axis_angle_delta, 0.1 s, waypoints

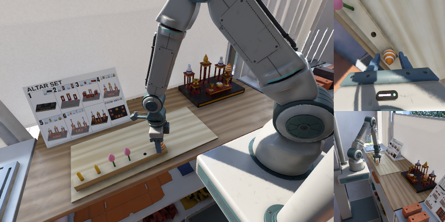R 354 274 61, 0 0 -100, 87 -49 0, 54. Base. Camera -99 413 587, 74 -30 -60, -41 -91 -6

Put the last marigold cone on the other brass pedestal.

position: 0.0 0.0 -0.3; rotation: 0.50 -0.86 -0.04 0.5; gripper: 5.1
base: 0.0 0.0 0.0
